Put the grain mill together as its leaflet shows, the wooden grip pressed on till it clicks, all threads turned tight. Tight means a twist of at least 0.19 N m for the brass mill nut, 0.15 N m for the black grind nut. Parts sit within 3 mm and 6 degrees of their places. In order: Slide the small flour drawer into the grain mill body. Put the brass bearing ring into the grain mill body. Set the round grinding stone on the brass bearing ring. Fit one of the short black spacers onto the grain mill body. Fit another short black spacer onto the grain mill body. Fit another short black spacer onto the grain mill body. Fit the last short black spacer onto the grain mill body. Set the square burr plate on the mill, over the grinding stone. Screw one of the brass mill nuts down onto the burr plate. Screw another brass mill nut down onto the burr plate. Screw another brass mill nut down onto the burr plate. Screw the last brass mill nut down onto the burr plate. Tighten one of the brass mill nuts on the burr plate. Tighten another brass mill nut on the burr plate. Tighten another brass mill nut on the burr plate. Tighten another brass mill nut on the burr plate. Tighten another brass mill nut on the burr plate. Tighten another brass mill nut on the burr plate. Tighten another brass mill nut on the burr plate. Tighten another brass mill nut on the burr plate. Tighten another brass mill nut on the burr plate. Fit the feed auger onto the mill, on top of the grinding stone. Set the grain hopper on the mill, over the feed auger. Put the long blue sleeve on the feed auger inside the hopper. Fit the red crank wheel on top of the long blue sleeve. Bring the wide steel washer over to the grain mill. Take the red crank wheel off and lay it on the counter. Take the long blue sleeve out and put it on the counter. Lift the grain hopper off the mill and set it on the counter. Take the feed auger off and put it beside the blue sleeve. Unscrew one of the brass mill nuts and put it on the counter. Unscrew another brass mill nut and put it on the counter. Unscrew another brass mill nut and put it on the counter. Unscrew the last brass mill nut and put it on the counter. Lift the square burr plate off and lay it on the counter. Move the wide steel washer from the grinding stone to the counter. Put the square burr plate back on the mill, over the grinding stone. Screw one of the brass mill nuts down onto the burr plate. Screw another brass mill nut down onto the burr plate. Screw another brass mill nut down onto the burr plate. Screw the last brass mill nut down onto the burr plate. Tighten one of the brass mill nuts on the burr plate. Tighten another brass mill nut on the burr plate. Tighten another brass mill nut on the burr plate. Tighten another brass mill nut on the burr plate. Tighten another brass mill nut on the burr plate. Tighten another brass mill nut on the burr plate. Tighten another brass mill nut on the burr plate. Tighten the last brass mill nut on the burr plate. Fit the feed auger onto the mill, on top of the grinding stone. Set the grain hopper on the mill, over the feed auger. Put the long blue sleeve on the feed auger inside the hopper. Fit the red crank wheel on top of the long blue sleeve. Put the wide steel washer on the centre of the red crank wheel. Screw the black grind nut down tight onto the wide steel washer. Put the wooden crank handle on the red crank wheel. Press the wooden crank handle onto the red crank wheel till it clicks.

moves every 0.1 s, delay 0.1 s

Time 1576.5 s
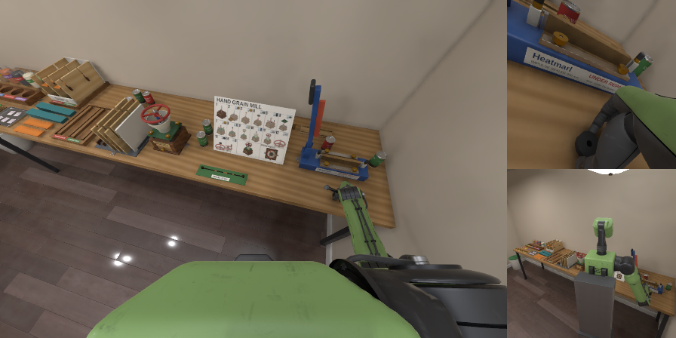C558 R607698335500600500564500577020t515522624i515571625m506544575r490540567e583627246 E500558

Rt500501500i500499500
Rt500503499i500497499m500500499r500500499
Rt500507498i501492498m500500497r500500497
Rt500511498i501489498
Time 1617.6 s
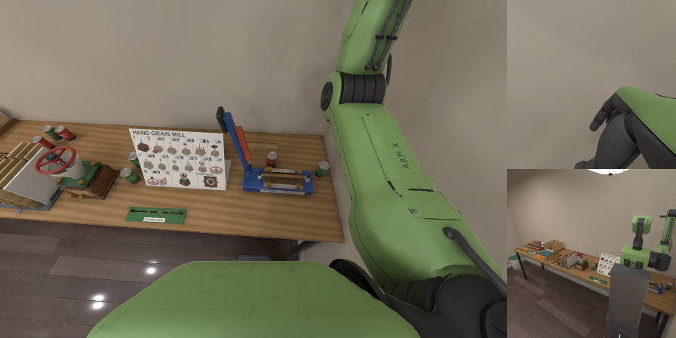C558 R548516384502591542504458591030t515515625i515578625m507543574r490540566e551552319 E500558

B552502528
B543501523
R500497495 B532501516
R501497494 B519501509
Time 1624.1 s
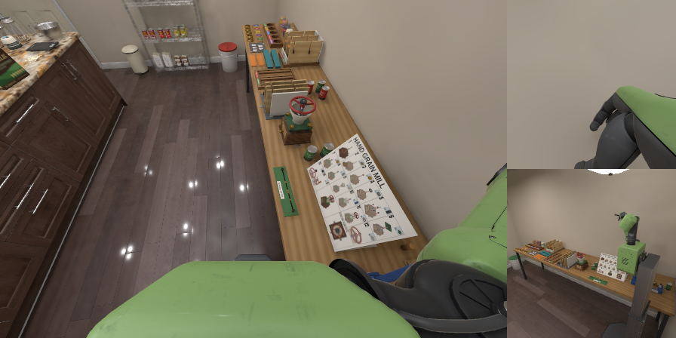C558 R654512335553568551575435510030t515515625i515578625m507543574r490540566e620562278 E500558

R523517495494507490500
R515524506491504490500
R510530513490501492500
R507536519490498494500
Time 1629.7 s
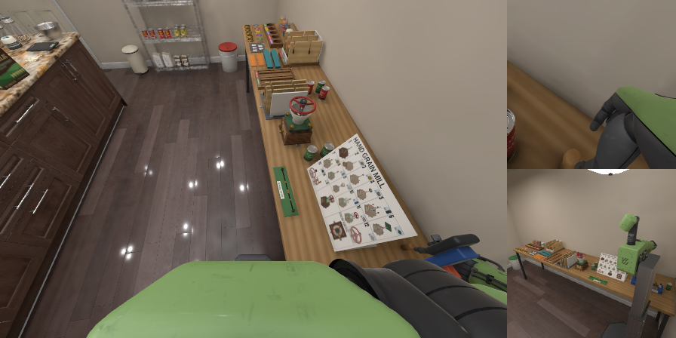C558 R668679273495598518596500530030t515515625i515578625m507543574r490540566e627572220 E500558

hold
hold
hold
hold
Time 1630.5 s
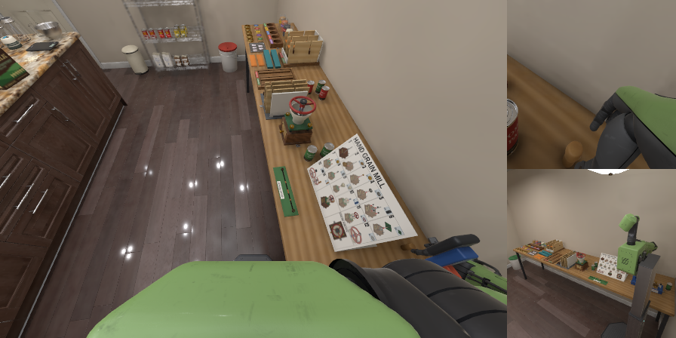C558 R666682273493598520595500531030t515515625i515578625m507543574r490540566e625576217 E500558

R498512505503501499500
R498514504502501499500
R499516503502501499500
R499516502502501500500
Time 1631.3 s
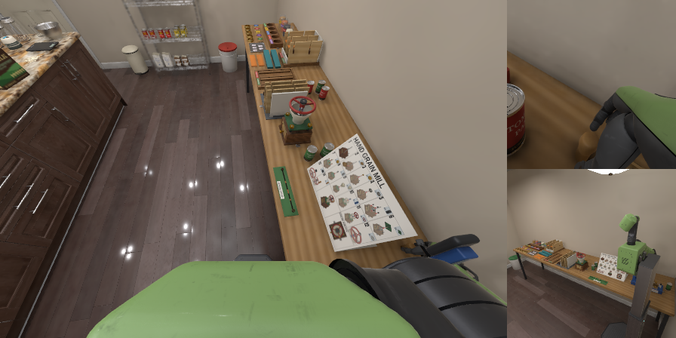C558 R665690275495597525596498529030t515515625i515578625m507543574r490540566e617591214 E500558

Rt500506500i500496500
Rt500507500i500495500
hold
Rt500505500i500496500
Rt500504500i500496500
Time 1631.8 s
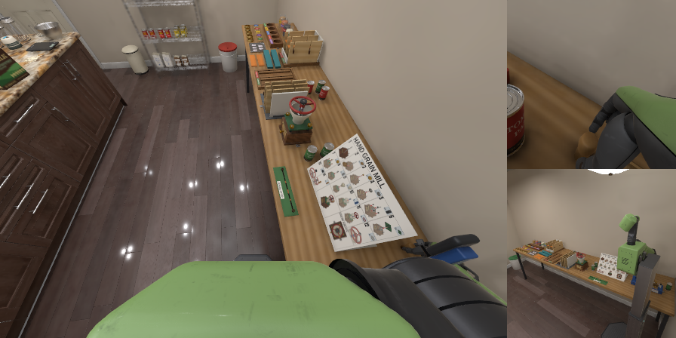C558 R666690275495597525596498529022t515521625i515574625m507543574r490540566e617591214 E500558

Rt500504500i500496500
Rt500505500i500496500
Rt500505500i500496500
Rt500505500i500496500
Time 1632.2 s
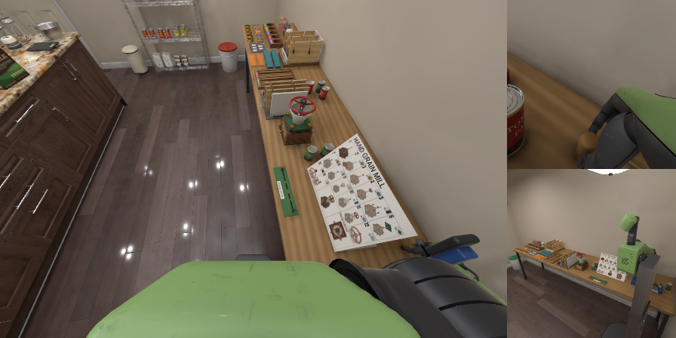C558 R666690275495597525596498529014t515527625i515569625m507543574r490540566e617591214 E500558

Rt500501500i500499500
Rt500510497i501491498m500500499r500500499
Rt501519493i502482494m500500497r500500497
Rt502525491i503475491
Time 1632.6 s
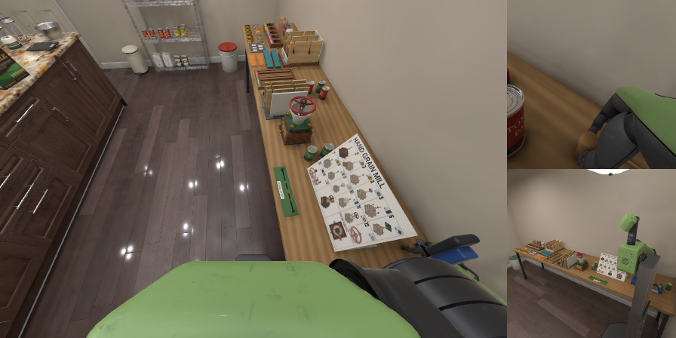C558 R666690275495597525596498529012t515529625i515568625m507543574r490540566e617591214 E500558

Ri504476491m500500497r500500497
Ri504476491m500500497r500500497
Rm500500497
Ri504476492m500500497r500500497
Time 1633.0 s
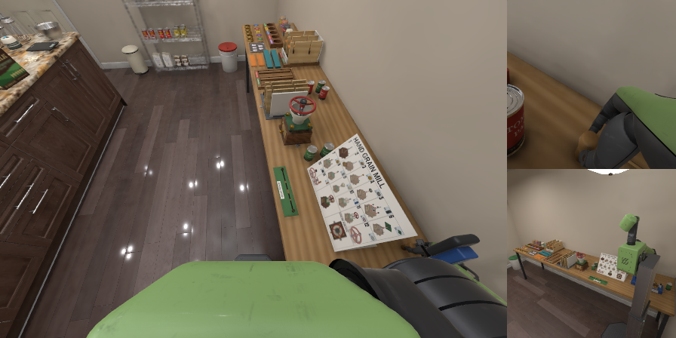C558 R666690275495597525596498529010t515530624i515566625m507544569r490540561e617591214 E500558

R500499500
R499493500t503524491m500500497r500501497
R499487500499499501500
R499484500499498501500m500500497r500501498
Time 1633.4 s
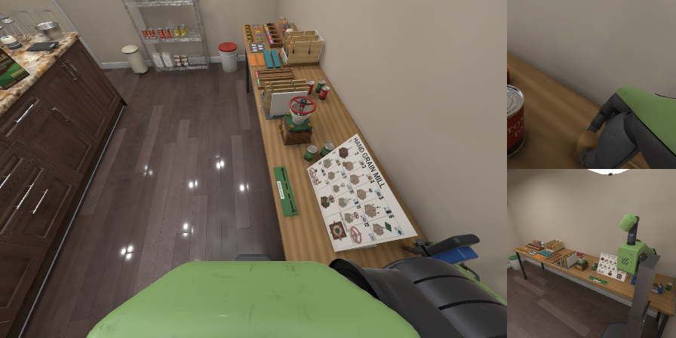C558 R666689275495597524596498528010t515530624i518566625m507544566r490541558e618589214 E500558

R500486500498499501500
R500487500498499500500
R499489500498499500500m500501499r500501499
R499493500
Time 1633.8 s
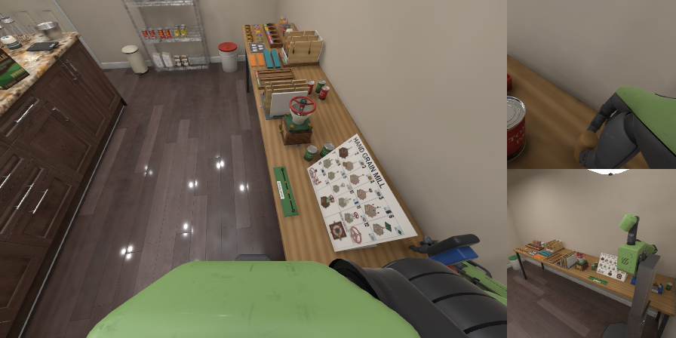C558 R665684275494597522595499530009t515531624i518567625m507544564r490542557e623580216 E500558

hold
hold
Rt504524491r500501500
R500499501
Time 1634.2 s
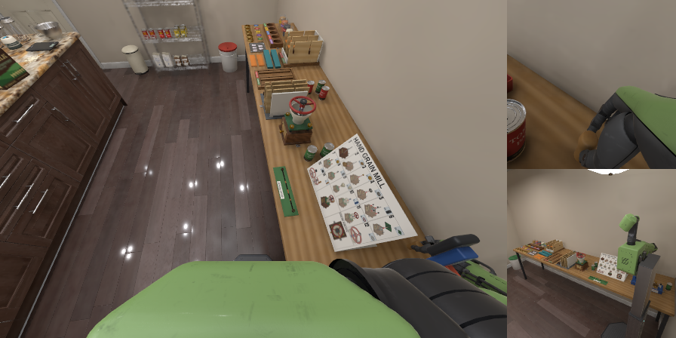C558 R665682275493598521595500531010t515531624i518567625m507545563r490543556e624577217 E500558

R504494506501500499500
R509489513501501497500
R512485517502501496500t505524491
R512484518502501496500
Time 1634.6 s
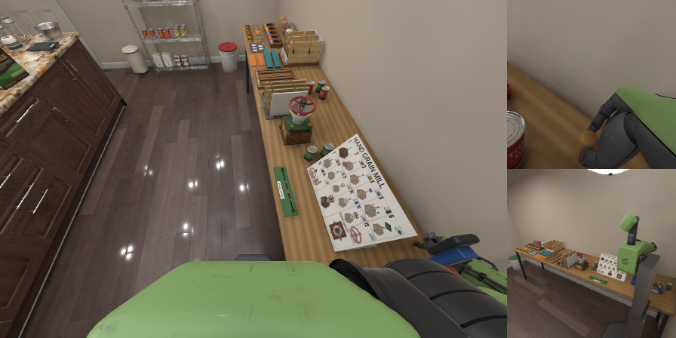C558 R668679279496597522595497530010t515531624i518567625m507545563r490543556e625576219 E500558

R511484519502499496500
R509484521502498497500
R505484523502497497500
R501485524501496497500
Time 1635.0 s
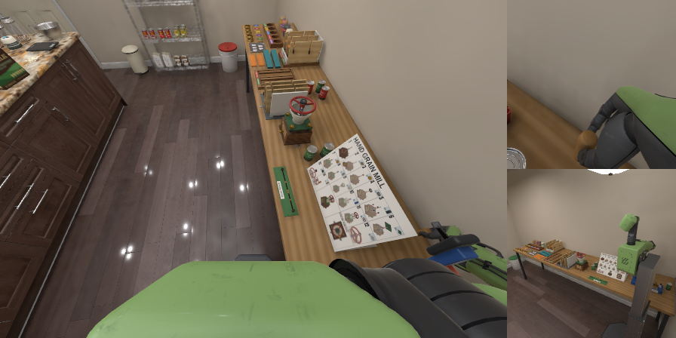C558 R672672287500597525595492531010t517531624i518567625m507545563r490543556e627573224 E500558

R499485525501495497500
R498485524501494497500
R498485524501494497500
R497485524501494497500
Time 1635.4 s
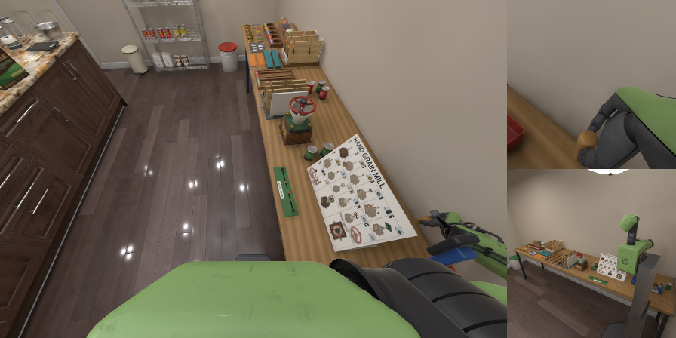C558 R672665298503596527591486539010t517531624i518567625m507545563r490543556e629569229 E500558

R496485524501493496500
R496485524500493495500
R497484524500492495500
R497483523500492495500
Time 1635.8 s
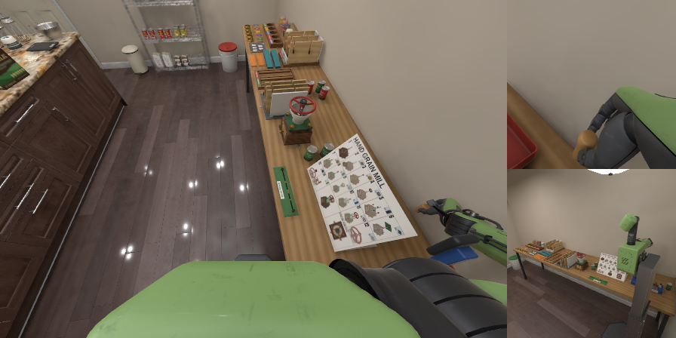C558 R671659307506596528586481547010t517531624i518567625m507545563r490543556e629568232 E500558

R497483522500493495500
R497482523500493494500
R498482522500493494500
R498482521500493494500
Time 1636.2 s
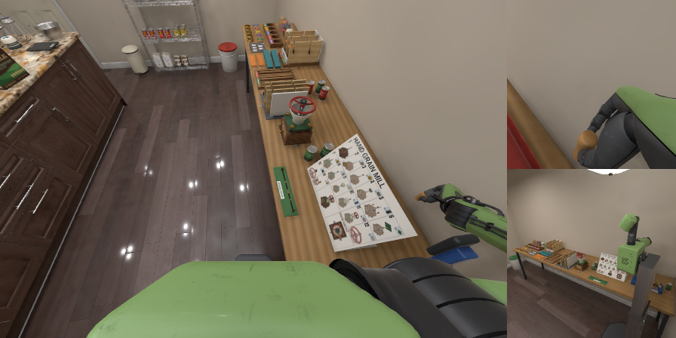C558 R669652317510595528579475556010t517531624i518567625m507545563r490543556e630565235 E500558

R498481521501493494500
R498480521501493495500
R499480520501494495500
R499480520502495495500
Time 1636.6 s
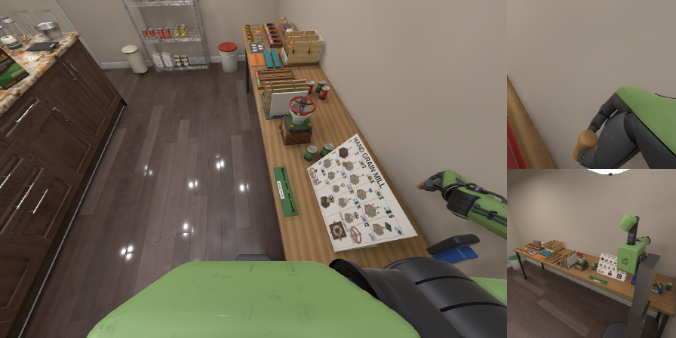C558 R669643327516594530570468564010t517531624i518567625m507545563r490543556e630562239 E500558

R499479519502496494500
R498479518502496494500
R498478518503497495500
R499478517503498495500
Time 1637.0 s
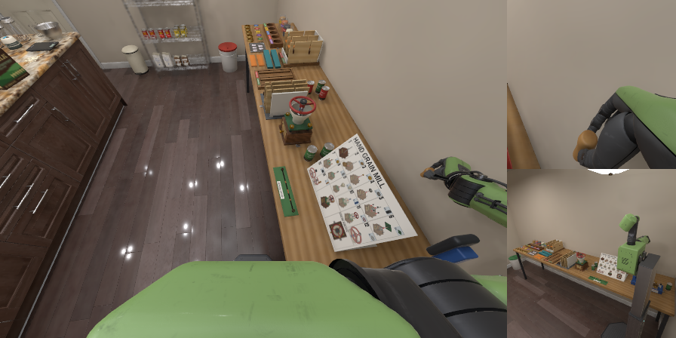C558 R669635334521592533564462567010t517531624i518567625m507545563r490543556e630561240 E500558

R500477516503499495500
R499477516504499495500
R498476516504500495500
R498476514504500495500
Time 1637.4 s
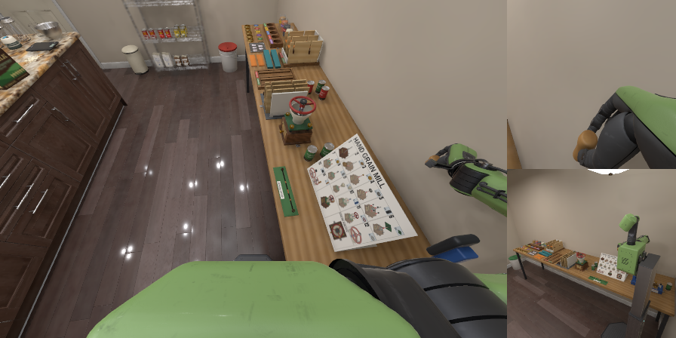C558 R669626341526589538560454565010t517531624i518567625m507545563r490543556e630560241 E500558

R498475513504501495500
R497475512504502496500
R497474512504502496500t504523492i501476491
R497473511504503496500
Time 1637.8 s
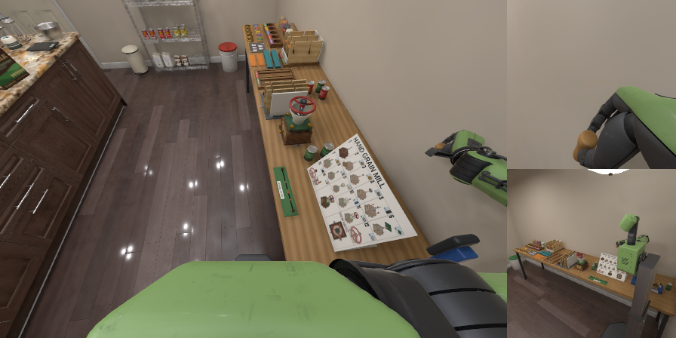C558 R668615346533585542558447561010t517530624i517567625m507545563r490543556e630560242 E500558

R496474509504504496500
R496473508504504495500
R497473507504504496500t500523492
R497472505505505496500
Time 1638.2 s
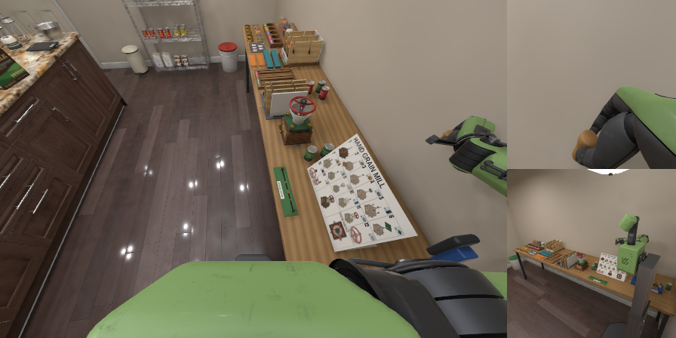C558 R667604350540580545558440555010t520530624i515566625m507545563r490543556e630559243 E500558

R497471503504506496500
R497472502504506496500t499523491
R497471502504506496500
R497471501504506497500
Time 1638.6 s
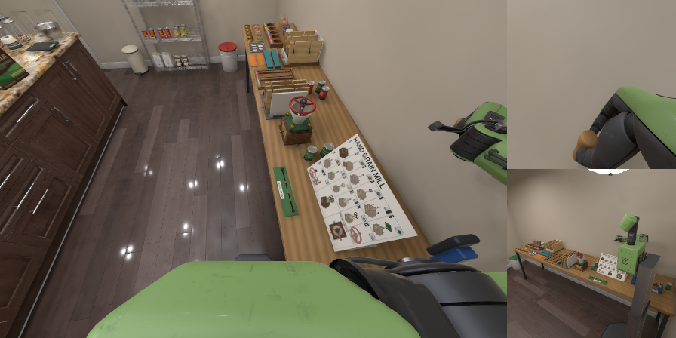C558 R666592351548575546559434547010t519531624i515566625m507545563r490543556e631558244 E500558

R498469500505507497500
R498467499505507498500t499523492
R498464497505508498500
R499462495504508498500
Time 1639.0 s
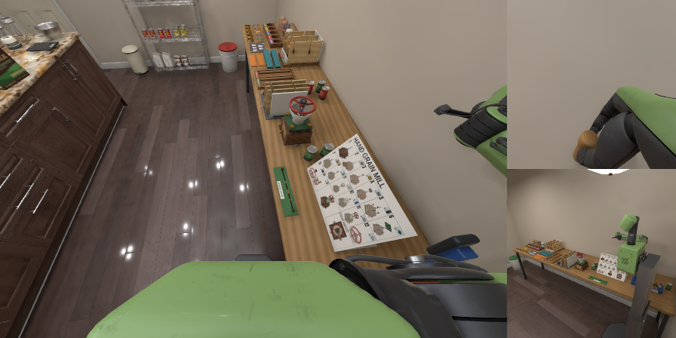C558 R665579351555570546561429536010t518530624i515566625m507545563r490543556e630562245 E500558

R499461494504508498500
R499465493505507499500
R500478494503505499500
hold
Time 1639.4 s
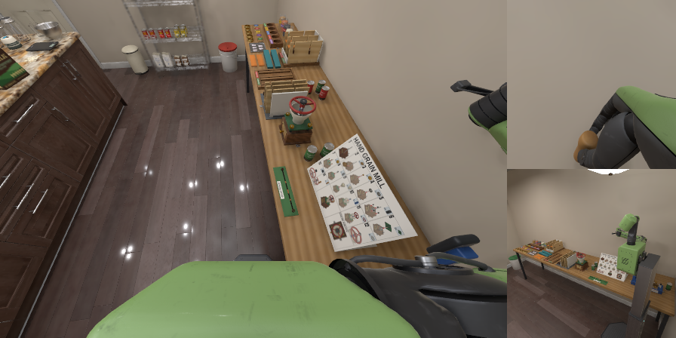C558 R665564349561566544563426525010t517530624i515566625m507545563r490543556e629565248 E500558

R500499499
R500500500500500500500t499523492
hold
R499497500
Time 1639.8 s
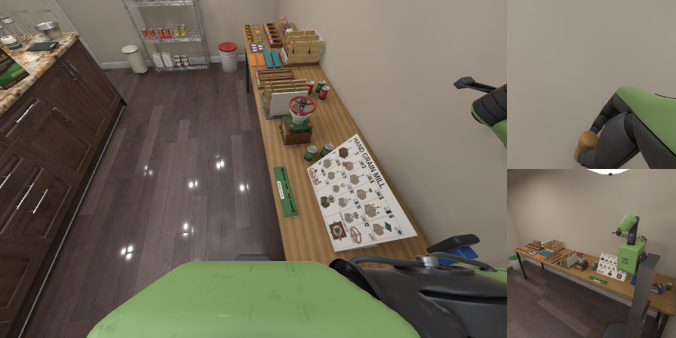C558 R666563348562566543563426524010t515530624i515566625m507545563r490543556e629565248 E500558

R500483495502503500500
R500467490505507501500
R501456484507509501500
R501451480507510502500
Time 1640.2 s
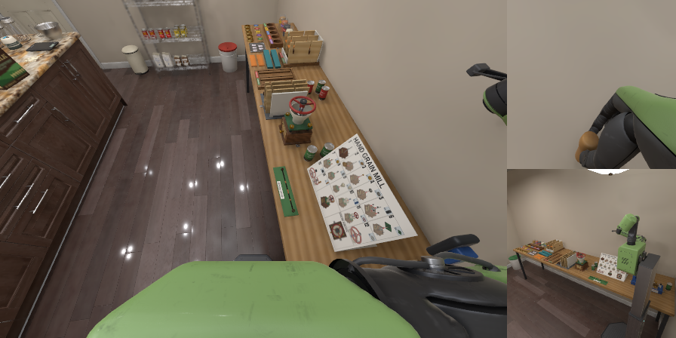C558 R666554346564565542565426517010t514530624i515566625m507545563r490543556e629565250 E500558

R502450476508510503500
R503453475509510504500
R504458474509509506500
R504463475509508508500t503523492i504476491
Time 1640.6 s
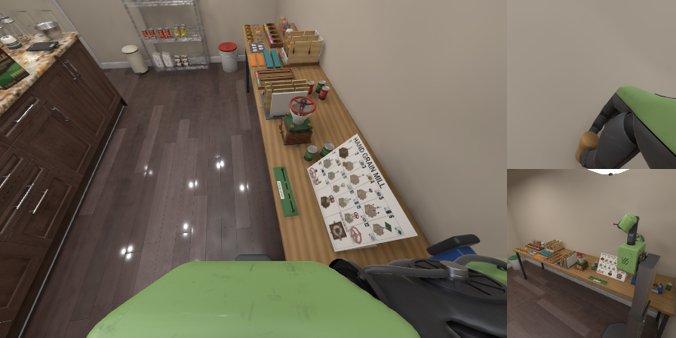C558 R667532335565564540571430496010t514530624i515566625m507545563r490543556e628563256 E500558

R504470479510506509500
R503477483510505511500
R500485490509502513500
R496492499507500515500
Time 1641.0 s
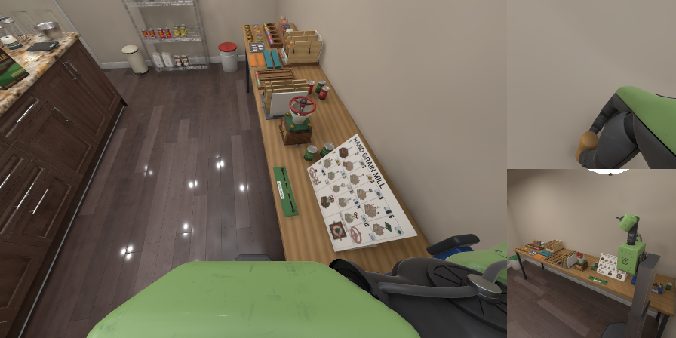C558 R668522328557568545581444483010t514530624i515566625m507545563r490543556e626562265 E500558

R489501512505496516500
R482508522502493516500
R476516531498491513500
R472521536496490511500
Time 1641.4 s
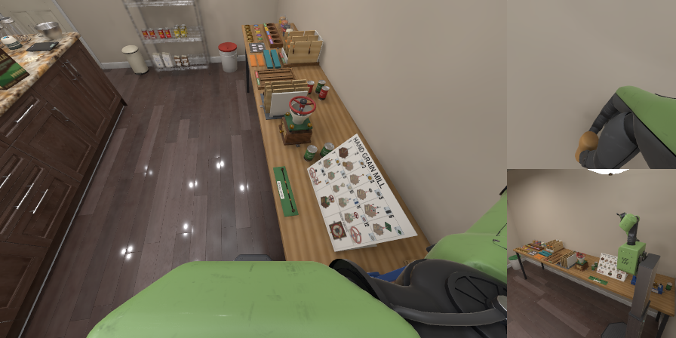C558 R662524334539577552592463487010t514530624i515566625m507545563r490543556e621562276 E500558

R471525537494489509500
R470527536493489507500
R469529535492489505500
R469530534492489504500
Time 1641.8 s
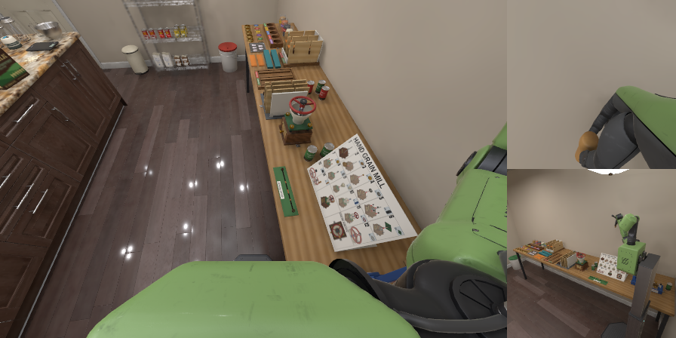C558 R649535349521585549596474505010t514530624i515566625m507545563r490543556e613565288 E500558

R468532531492489503500
R468534529492489503500
R468536526492490502500
R468537525493490502500
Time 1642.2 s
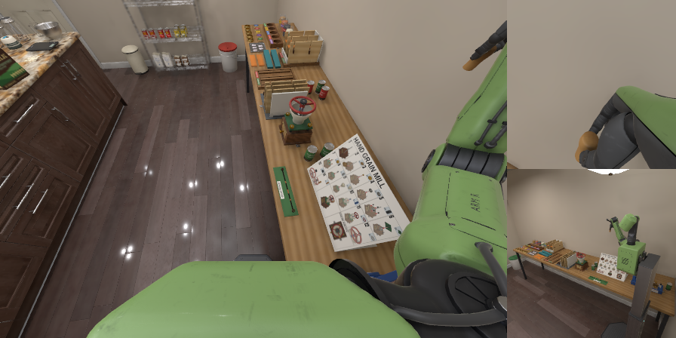C558 R635549361510591541595480523010t514530624i515566625m507545563r490543556e605572295 E500558

R468538523493490502500
R468539521494490502500
R467539520494490501500
R466539519495490501500
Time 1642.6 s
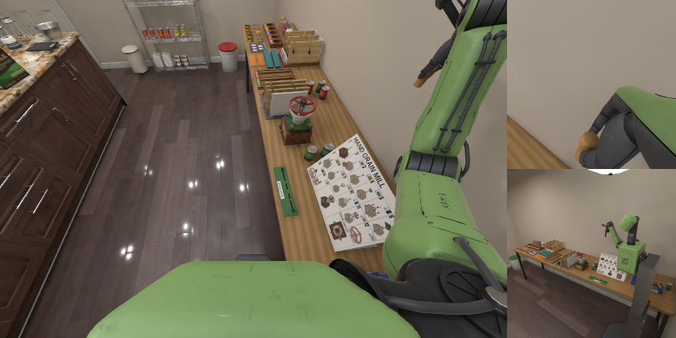C558 R620568371502595531590485540010t514530624i515566625m507545563r490543556e595583299 E500558

R466540518496490501500
R466540516496490501500t504524491
R465540515496490502500
R465540514497490502500
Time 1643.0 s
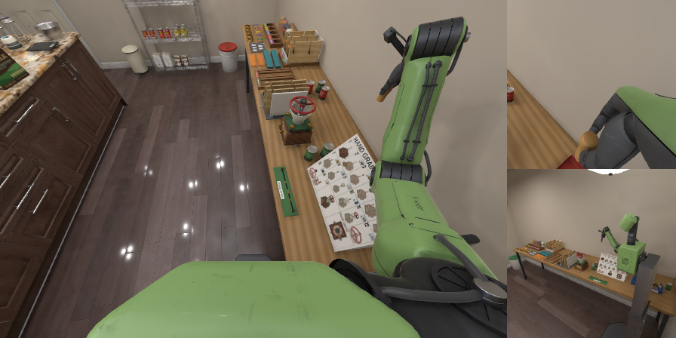C558 R608583377497597526584489552010t515530624i515566625m507545563r490543556e589591299 E500558

R464540513498490502500
R464540511498491503500
R463540510499491503500
R463539509499491503500
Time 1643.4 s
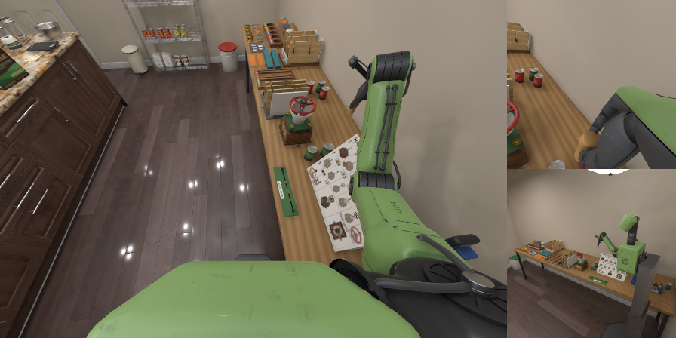C558 R593600381490597521577494564010t515530624i515566625m507545563r490543556e579601298 E500558

R465535507499492503500
R470529505500494503500
R482518503500496502500
R493507501t502523492
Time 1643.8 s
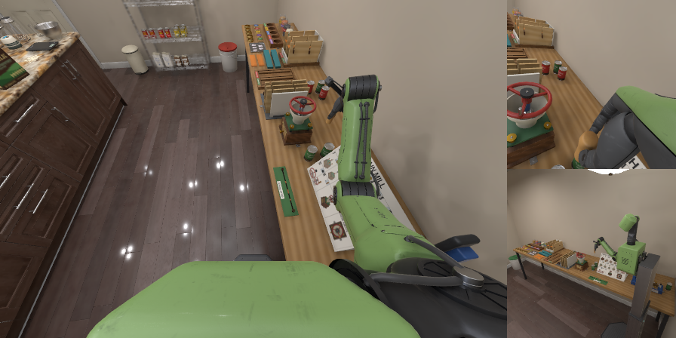C558 R579614384484597519570497572010t515530624i515566625m507545563r490543556e571608295 E500558

hold
hold
hold
hold
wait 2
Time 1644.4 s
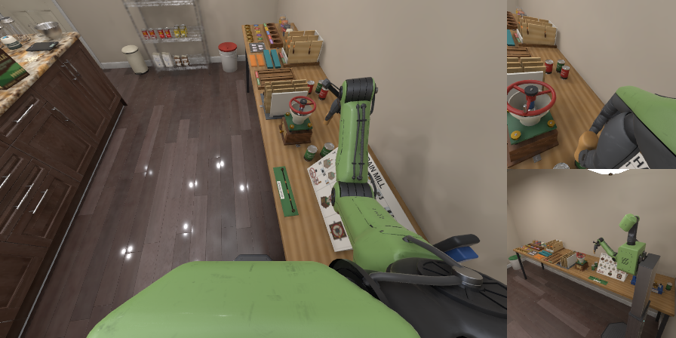C558 R578615384483597519569498572010t515530624i515566625m507545563r490543556e570609294 E500558

B501500501
B509500503
R500500501 B523500509
B539501515
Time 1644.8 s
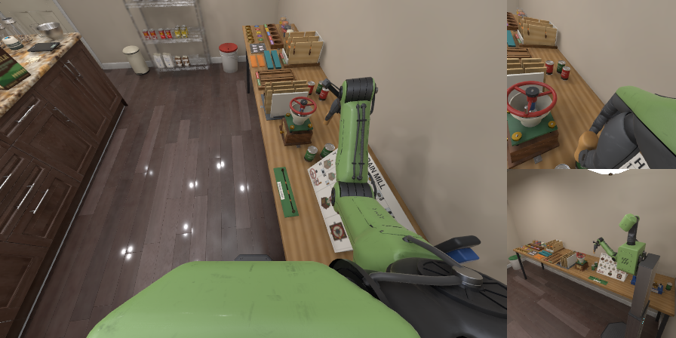C558 R578614385483597520569497572010t515530624i515566625m507545563r490543556e570609295 E500558

B550501519
B555501520
B554501519
B546501517
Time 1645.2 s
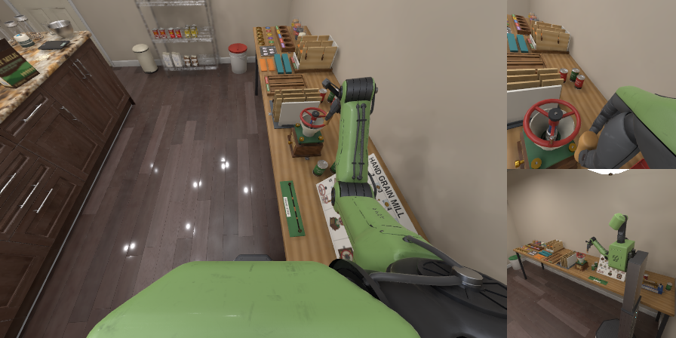C558 R578615384483597519569498572010t515530624i515566625m507545563r490543556e570609290 E500558

B533500512
B517500506
hold
hold
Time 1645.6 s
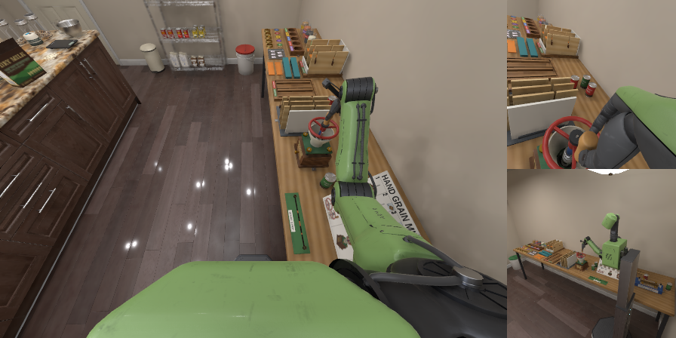C558 R579615384483597519569498572010t515530624i515566625m507545563r490543556e570609293 E500558

hold
hold
hold
hold
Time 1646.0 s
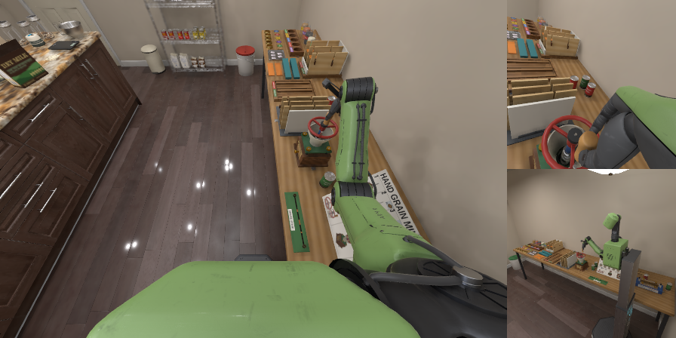C558 R578615384483597519569498572010t515530624i515566625m507545563r490543556e570609295 E500558

Rt501523492
hold
hold
hold
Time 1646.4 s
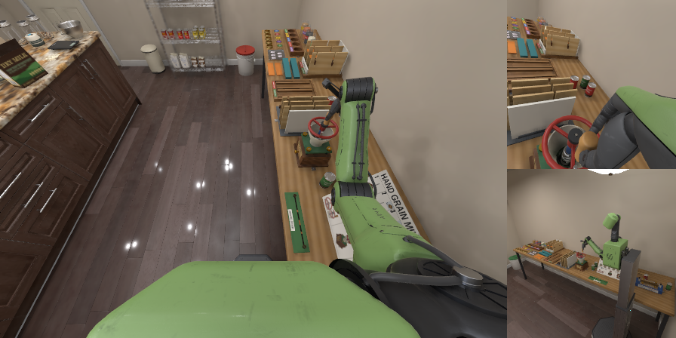C558 R578615384483597519569498572010t514530624i515566625m507545563r490543556e570609295 E500558

R500507500
R500514499
R501517498
R501517499501499499500
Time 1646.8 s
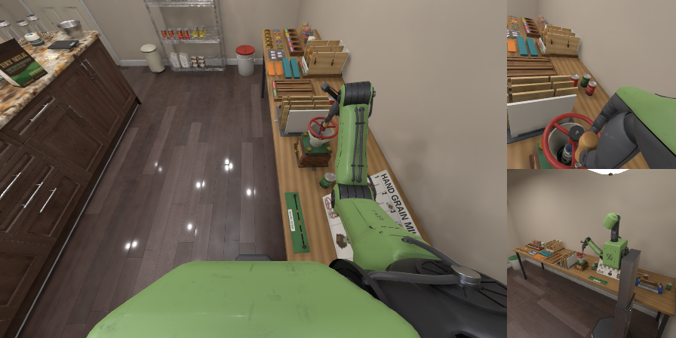C558 R579619384483597519569498572010t514530624i515566625m507545563r490543556e570610293 E500558

R500516500
R500516500
R500513500500500500500
R500512500
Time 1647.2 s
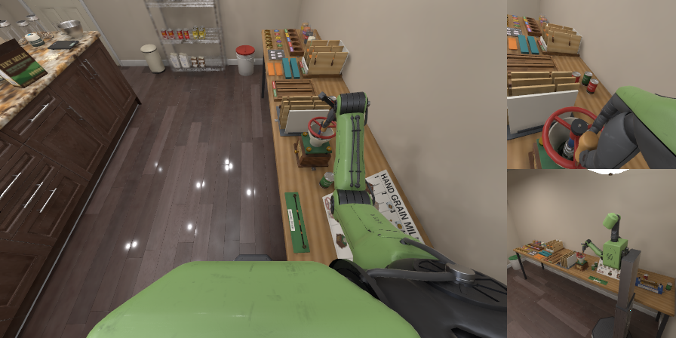C558 R579625384484597520568497573010t514530624i515566625m507545563r490543556e570613290 E500558

R499510500
R499509500500499500500
R500506500
R500502500
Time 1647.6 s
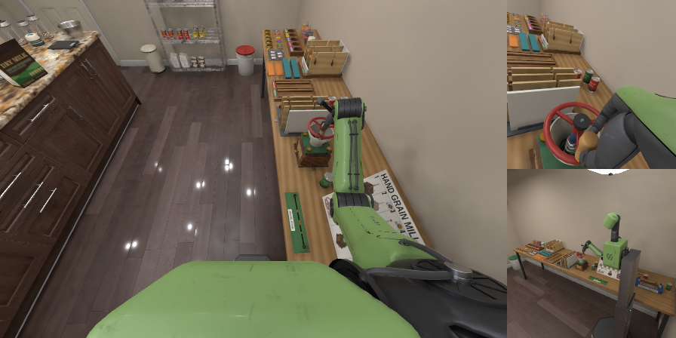C558 R579629384484597519568497573010t514530624i515566625m507545563r490543556e569614289 E500558

hold
hold
R505502498500502500500t504535484i507465483
R510504496500504500500t506544476i509457475
R515504496500505500500t506545475i509456474
